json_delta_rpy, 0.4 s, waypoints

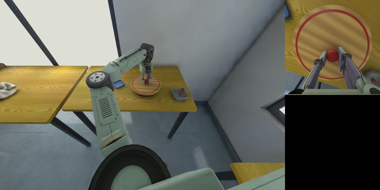R 813 -194 88, 0 0 -100, 19 -98 0, 31. Base. Camera 232 -19 581, 65 -17 -74, -24 -97 0

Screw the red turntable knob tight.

{"arm": {"position": {"x": 1.1, "y": 0.2, "z": -1.1}, "rotation": {"roll": -0.1, "pitch": 0.1, "yaw": -44.9}, "grip": 0.37}, "base": {"forward": 0.0, "left": 0.2, "turn_left": 0.0}}
